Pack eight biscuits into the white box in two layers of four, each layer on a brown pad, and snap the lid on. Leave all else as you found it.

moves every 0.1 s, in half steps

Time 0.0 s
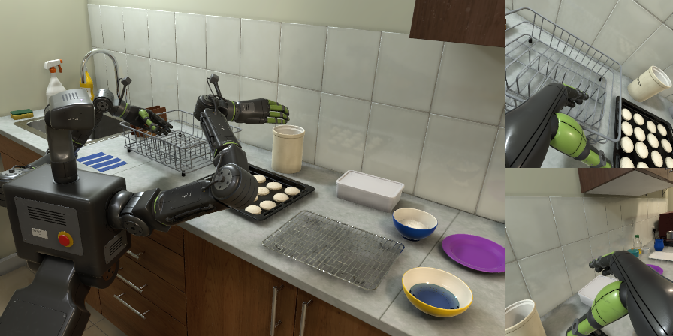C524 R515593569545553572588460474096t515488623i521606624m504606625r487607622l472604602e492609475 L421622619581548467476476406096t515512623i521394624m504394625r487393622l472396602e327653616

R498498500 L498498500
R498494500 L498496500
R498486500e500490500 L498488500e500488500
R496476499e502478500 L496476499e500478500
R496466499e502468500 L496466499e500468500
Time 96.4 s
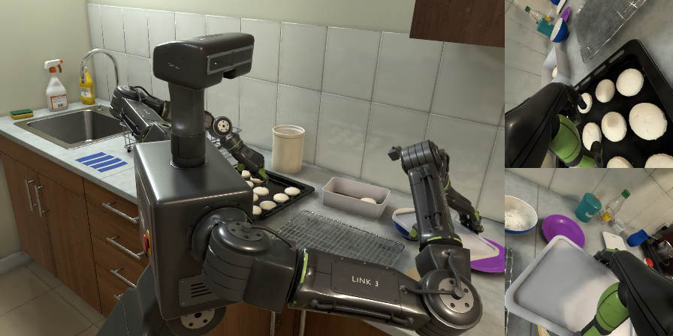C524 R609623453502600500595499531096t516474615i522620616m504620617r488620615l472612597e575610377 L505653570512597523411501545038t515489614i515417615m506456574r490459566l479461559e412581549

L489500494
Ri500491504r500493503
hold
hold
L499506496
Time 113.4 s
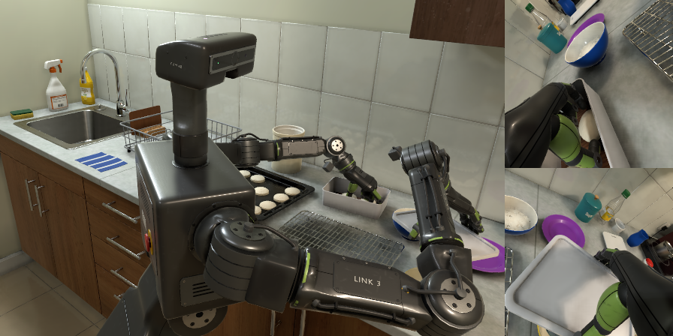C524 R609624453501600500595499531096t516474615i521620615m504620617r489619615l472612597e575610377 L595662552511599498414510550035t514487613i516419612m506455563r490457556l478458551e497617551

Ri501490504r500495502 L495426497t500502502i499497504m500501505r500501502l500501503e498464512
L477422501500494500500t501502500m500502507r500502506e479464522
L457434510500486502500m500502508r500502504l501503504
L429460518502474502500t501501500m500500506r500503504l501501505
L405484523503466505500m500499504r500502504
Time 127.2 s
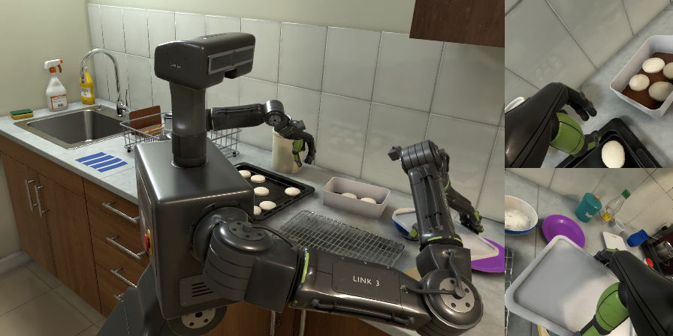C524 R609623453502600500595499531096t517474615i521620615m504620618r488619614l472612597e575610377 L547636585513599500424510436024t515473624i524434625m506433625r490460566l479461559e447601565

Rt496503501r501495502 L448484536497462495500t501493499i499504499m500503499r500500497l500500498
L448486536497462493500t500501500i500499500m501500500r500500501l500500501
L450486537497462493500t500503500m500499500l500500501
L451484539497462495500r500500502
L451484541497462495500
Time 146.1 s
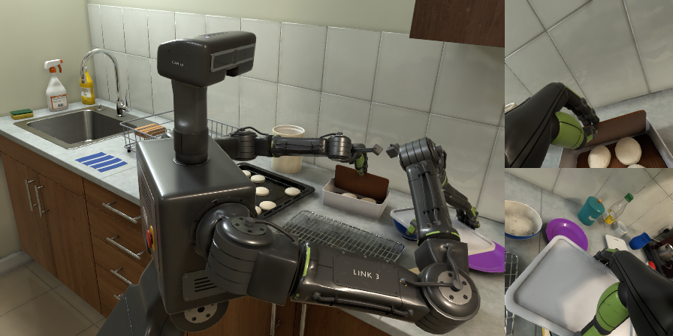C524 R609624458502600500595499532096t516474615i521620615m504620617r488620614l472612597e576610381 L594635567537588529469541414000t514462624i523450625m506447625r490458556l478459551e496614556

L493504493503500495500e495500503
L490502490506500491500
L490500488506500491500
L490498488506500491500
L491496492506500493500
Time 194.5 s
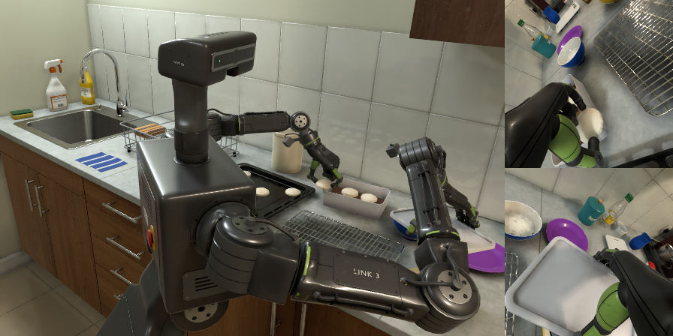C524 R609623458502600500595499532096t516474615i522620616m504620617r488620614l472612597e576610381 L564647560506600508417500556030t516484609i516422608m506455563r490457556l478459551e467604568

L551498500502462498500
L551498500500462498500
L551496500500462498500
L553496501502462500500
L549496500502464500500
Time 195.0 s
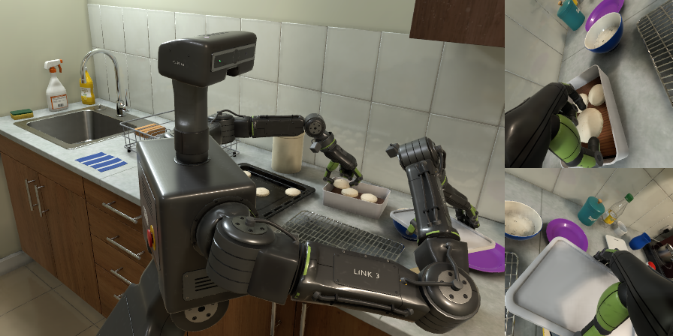C524 R609623458502600500595499532096t516474615i522620616m504620617r488620614l472612597e576610381 L579647561502599510403500523030t516484609i516422608m506455563r490457556l478459551e478604566

L529496498500478498500
hold
hold
hold
L498498498
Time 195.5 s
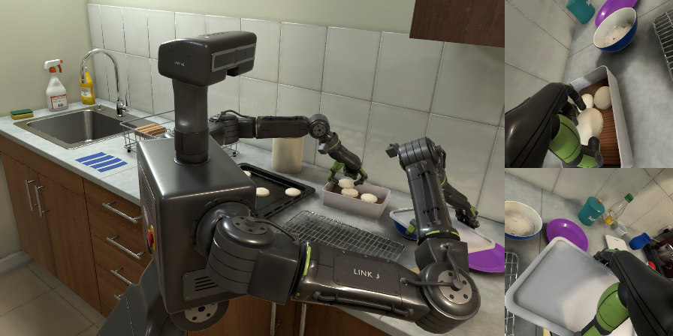C524 R609623458502600500595499532096t516474615i522620616m504620617r488620614l472612597e576610381 L581647561503599510401501516030t516484609i516422608m506455563r490457556l478459551e480604565

hold
L501498496
L501500496
hold
hold
hold
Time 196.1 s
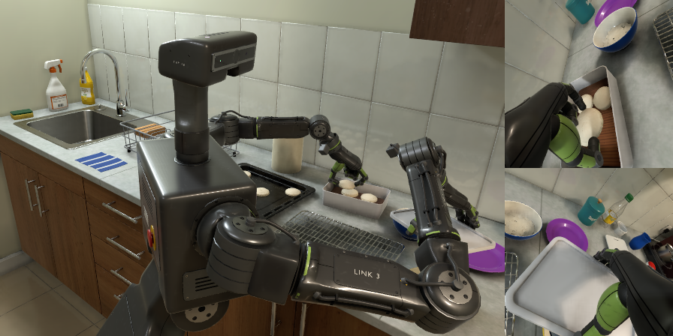C524 R609624458502600500595499532096t516474615i522620616m504620617r488620614l472612597e576610381 L582647561503599510401501516030t516484609i516422608m506455563r490457556l478459551e481604565

L496526499500500502500
L494554499
L495556497t499496499i501505499r500500499e500514498
L496538497
L498520500
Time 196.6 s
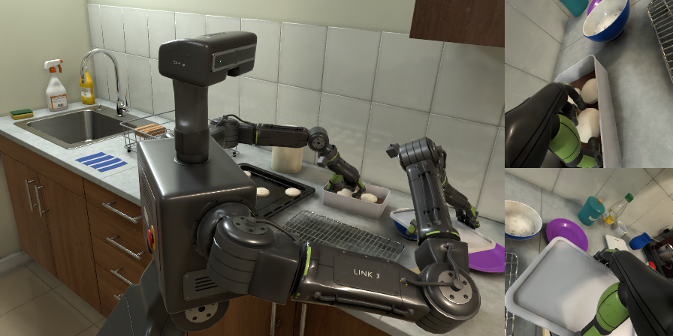C524 R609624458501600500595499532096t516474615i522620616m504620617r488620614l472612597e576610381 L581658561502599510401500516030t515484608i516423608m506455563r490457556l478459551e481607564

L498512498
hold
Rt497503501i499491503 L498500498
hold
hold
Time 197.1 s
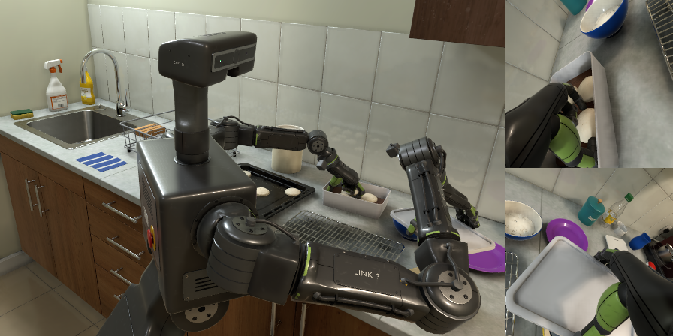C524 R609623458502600500595499532096t516474615i521620615m504620617r488620614l472612597e576610381 L581660561502599510401500516030t515484608i516423608m506455563r490457556l478459551e481608564

hold
hold
hold
L496494497
hold
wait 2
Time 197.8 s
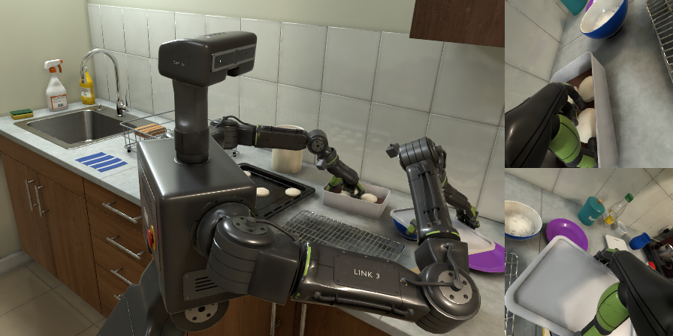C524 R609623458502600500595499532096t516474615i521620615m504620617r488620614l472612597e576610381 L581660561502599510401500516030t515484608i516423608m506455563r490457556l478459551e480608564

R516504499 L498496498t500498500i500502500
R537514499500498500500 L498494498t499500500i500501500
R563524501502494500500 L501490496t500502503i500498503
R587532504502492498500 L501482496t500503505i500497506
R597536504502492498500 L499456496i499496506m500500502r500501501l500501501
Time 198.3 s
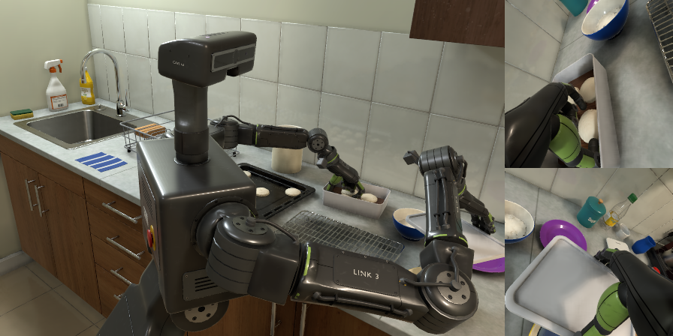C524 R623629459501600500593499536096t516474615i521620615m504620617r488620614l472612597e576611383 L581658561502599510401500516033t514486611i516420612m506455563r490457556l478459551e481607564

R600538502502492498500 L499432496500502498500t500503503i499497503m500501506r500501502l501502503
R600536502504494499500 L500428488498508491500r500502506l501502505
R593534503504494499500 L501442478495516485500i500499500m500500506r500501504l501501503
R573526503503494496500 L500454471492522480500m500500506l500500502
R549516502 L500462469491526476500r500502503l500500502
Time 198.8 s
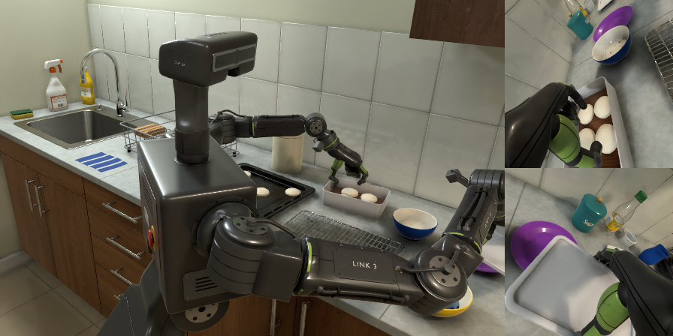C524 R648639461501600502591499542096t516474615i521620615m504620617r488620614l472612597e576610393 L582643557513599506404511527037t515489614i515417615m506456571r490459561l478461555e477604566

R523506499 L500466469491526474500
L501468467491526476500r500501503
Rt496503501i501491504 L503466468489526475500l501500502
L504468470490524478500
L502476478493518482500r500499501
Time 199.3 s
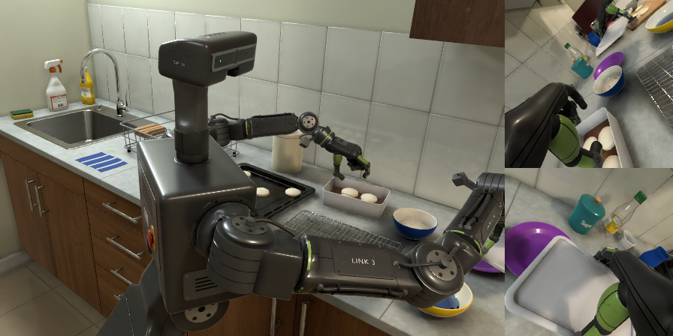C524 R651640461502600503591497542096t516474615i522620615m504620617r488620614l472612597e576609395 L583634548535593492419535547037t515489614i515417615m506456574r490461565l479461558e473608566

L501484484495514487500r500499501l500500501
L500490492r500499501
hold
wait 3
L499498496
hold
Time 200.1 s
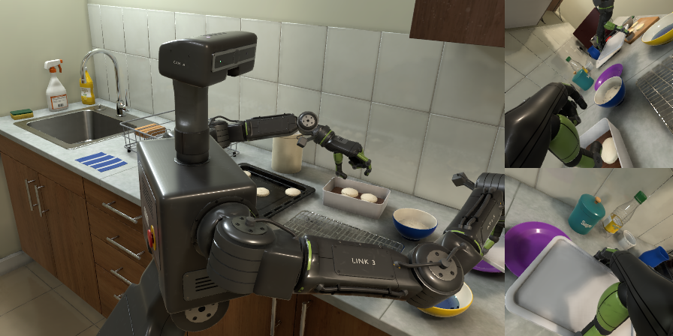C524 R651640461502600503591497542096t516474615i522620615m504620617r488620614l472612597e576609395 L584632546540591487424541551037t515489614i515417615m506456574r490460566l478461559e473609566

L499498496
Rt498503501i500491504m500494502
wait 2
B500500503
B500500512
B500500526
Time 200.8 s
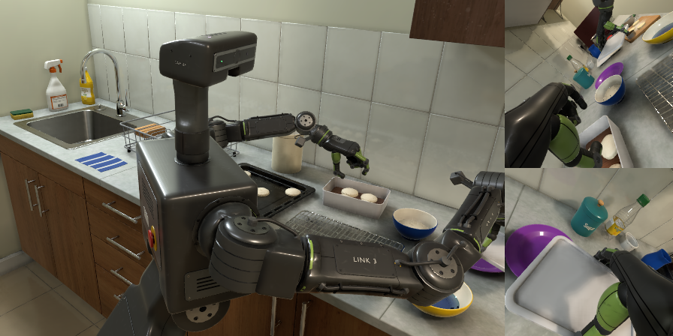C524 R650640465502600503590497544096t516474615i522620615m504620617r488620614l472612597e576609397 L581632548540591488423540549037t515489614i515417615m506456574r490460566l478461559e471609566

B500500539
L496498499 B500500550
B500500560
B500500567
B500500572
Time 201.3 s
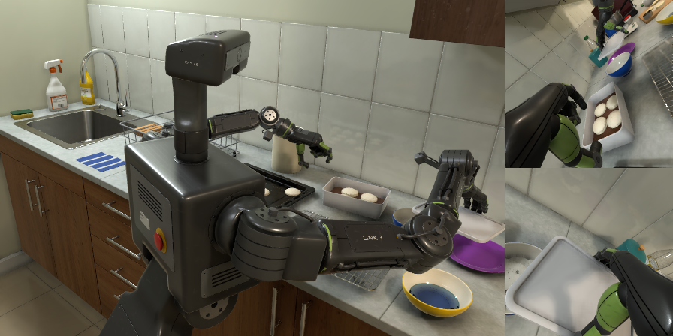C524 R639640504501600503578497562096t516474615i522620615m504620617r488620614l472612597e582610419 L554632570542591497414540531037t515489614i515417615m506456574r490460566l478461559e445609564

B500500575
B500500575
B500500571
B500500566
B500500559
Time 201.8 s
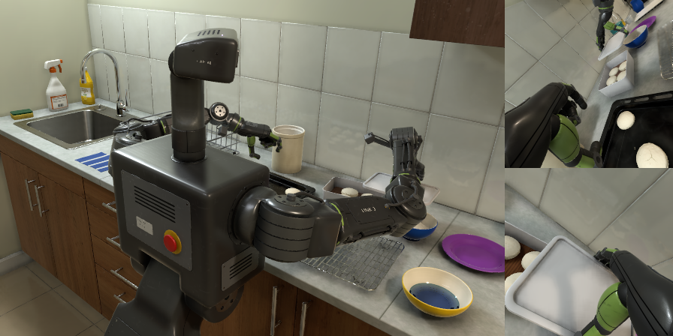C524 R615640547500600503559497581096t516474615i522620615m504620617r488620614l472612597e582609450 L515632588541591508409541507037t515489614i515417615m506456574r490460566l478461559e411609553

B500500549
B500500537
B500500525
B500500512
hold
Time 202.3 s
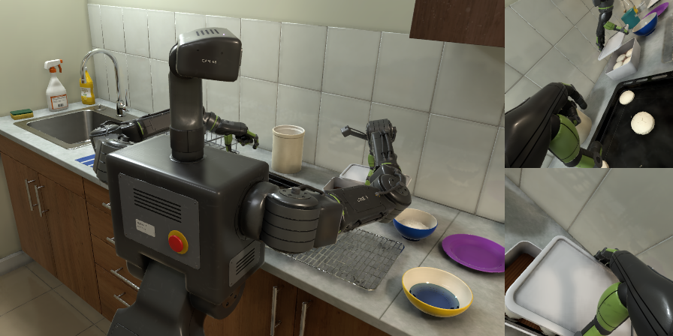C524 R603640561500600503550497586096t516474615i522620615m504620617r488620614l472612597e579609464 L499632592540591512409541498037t515489614i515417615m506456574r490460566l478461559e397609545

hold
hold
hold
hold
R496522501
R495542503500498500500
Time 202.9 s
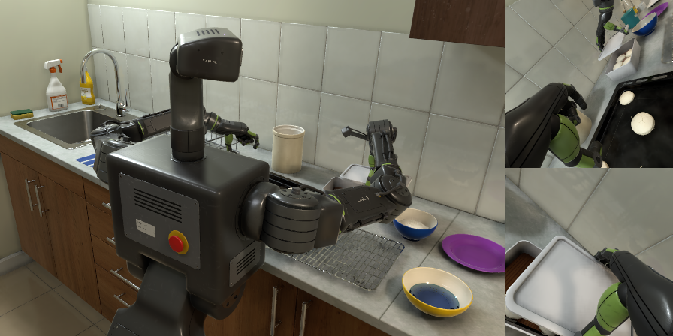C524 R603640561500600503550497586096t516474615i522620615m504620617r488620614l472612597e579610464 L499632592540591512409541498037t515489614i515417615m506456574r490460566l478461559e397609545

R498532502
R500508500
hold
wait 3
R501498496
hold
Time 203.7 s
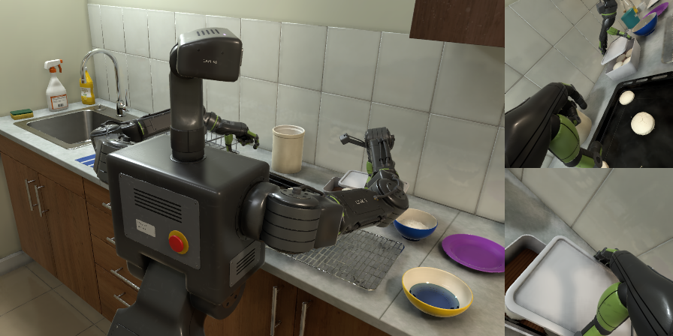C524 R602646562500600503550497587096t516474615i522620615m504620617r488620614l472612597e578612465 L499632592540591512409540498037t515489614i515417615m506456574r490460566l478461559e397609545

R501496494
hold
hold
hold
R490500500
R479504502
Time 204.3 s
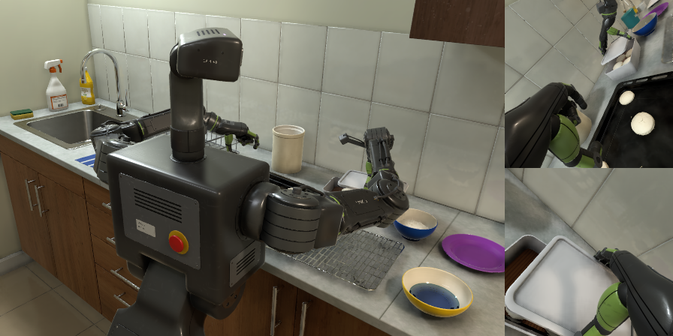C524 R601646562500600503550497587096t516474615i522620615m504620617r488620614l472612597e578613464 L499632592540591512409540498037t515489614i515417615m506456574r490460566l478461559e397609545

R464506507
R455508509500498502500i499491504r501495502
R453510509
R462512506
R477516503
